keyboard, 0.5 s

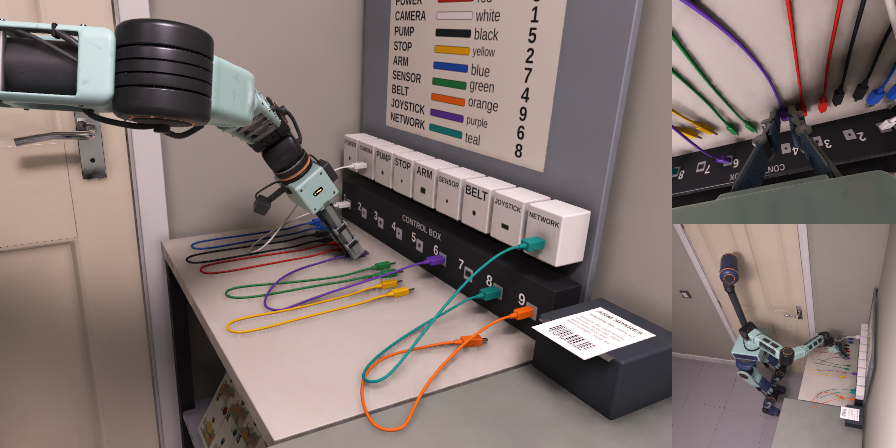R 31 381 973, 51 82 26, -46 0 89, 16. Base. Camera 405, 0 33 94, 100 -1 0

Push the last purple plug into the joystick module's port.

> d2 r51 s2 e1 x16
